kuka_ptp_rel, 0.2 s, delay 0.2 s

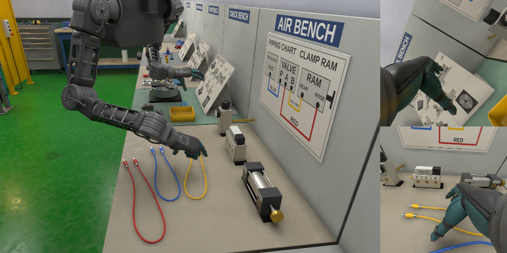R joints -4 22 1 95 63 -67 -22, 451 -225 921, -20 46 -87, 91 42 1, 72, tips 15 -12 123, 15 105 124, 6 44 75, -10 41 66. L joints -53 24 -41 132 84 92 -102, 171 260 1023, 25 65 -71, -75 -34 -57, 96, tips 15 12 123, 21 -106 124, 4 -106 125, -13 -107 122. Torso joints 536. Base. Camera 892 -946 1445, -47 77 -44, 85 53 1

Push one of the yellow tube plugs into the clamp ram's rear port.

R: PTP_REL {A1 0.07, A2 0.00, A3 -0.01, A4 -0.05, A5 0.00, A6 -0.01, A7 0.00}
R: GRIP(71.7)
L: PTP_REL {A1 0.05, A2 -0.02, A3 0.02, A4 0.00, A5 0.02, A6 -0.02, A7 -0.04}
SET_base({forward -3.2, left 4.9, turn_left 3.53})
